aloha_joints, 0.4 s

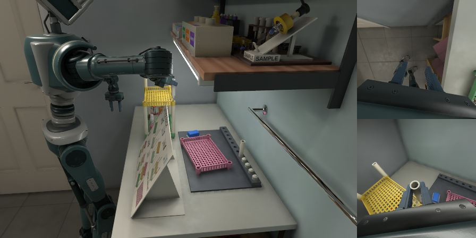R joints 106 60 -119 135 20 -56 -91, 489 -172 327, 84 22 -50, 25 -97 1, 20. L joints 32 62 -64 117 -125 78 98, 331 270 62, 0 0 -100, 70 -71 0, 46. Torso joints 502. Base. Camera -149 -1095 670, 53 73 -44, 81 -59 0
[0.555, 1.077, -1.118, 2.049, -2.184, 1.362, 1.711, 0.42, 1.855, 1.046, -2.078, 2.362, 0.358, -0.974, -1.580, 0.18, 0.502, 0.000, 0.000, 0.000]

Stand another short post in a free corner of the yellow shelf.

[0.555, 1.076, -1.117, 2.049, -2.184, 1.362, 1.711, 0.42, 1.832, 1.050, -2.081, 2.354, 0.336, -0.960, -1.567, 0.00, 0.502, 0.000, 0.000, 0.000]
